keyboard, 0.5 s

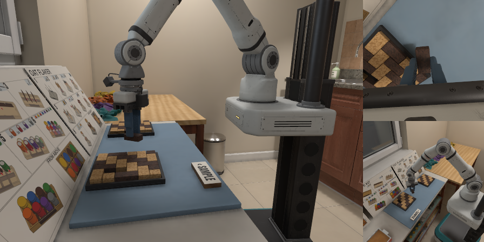R -142 194 677, 0 100 0, 40 0 92, 24. Camera 278, 0 23 97, 100 -1 0

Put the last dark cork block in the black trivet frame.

> a8 s103 q20 x24
